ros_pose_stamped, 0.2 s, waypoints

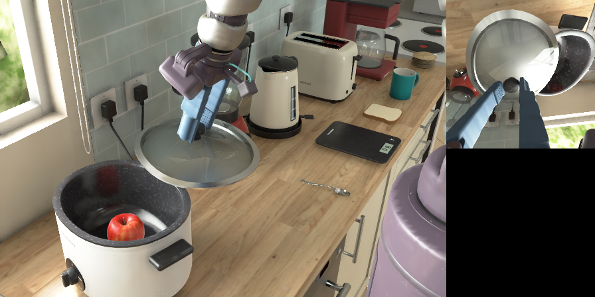R 551 5 281, 33 0 -94, -2 100 0, 43. Camera 19 685 761, 47 -72 -52, -83 -55 1
pose: {position: {x: 0.5511, y: 0.0054, z: 0.2807}, orientation: {x: -0.008, y: 0.986, z: -0.001, w: 0.166}}
gripper: {position: 0.0429}

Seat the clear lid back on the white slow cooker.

pose: {position: {x: 0.5700, y: 0.0585, z: 0.2810}, orientation: {x: -0.042, y: 0.985, z: 0.008, w: 0.169}}
gripper: {position: 0.0333}
